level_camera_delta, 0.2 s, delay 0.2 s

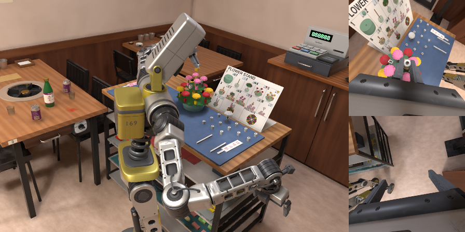R 393 782 776, 31 91 29, 69 0 -73, 110. L 192 688 1808, 54 79 -30, -48 0 -88, 16. Base. Camera 1000, 4 51 86, 100 -7 0

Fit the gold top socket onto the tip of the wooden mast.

R500500500 L502525507501498500492 B500500500
